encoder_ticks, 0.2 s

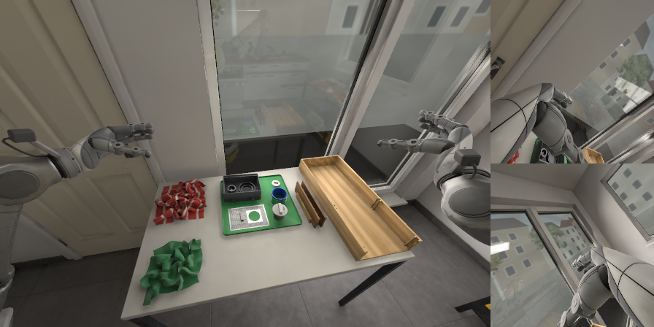R joints -15 131 -23 144 -27 -80 -145, 524 -395 513, 94 29 -17, 34 -87 37, 104, tips 9 -10 133, 25 112 135, 7 113 135, -11 113 131. L joints 11 45 23 124 -103 58 -106, 533 258 480, 34 -93 -17, -94 -34 1, 104, tips 9 10 133, 25 -112 135, 6 -113 135, -11 -113 131. Torso joints 791. Base. Camera 139 0 720, 77 0 -63, 0 -100 0
1880,3540,1788,3688,1741,1138,396,104,9,-10,133,25,112,135,7,113,135,-11,113,131,2175,2564,2308,3464,872,2710,843,104,9,10,133,25,-112,135,6,-113,135,-11,-113,131,791,0,0,2048

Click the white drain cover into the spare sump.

1874,3539,1795,3680,1742,1144,397,104,9,-10,133,25,112,135,7,113,135,-11,113,131,2180,2563,2302,3462,867,2711,846,104,9,10,133,25,-112,135,6,-113,135,-11,-113,131,791,9,-6,2024
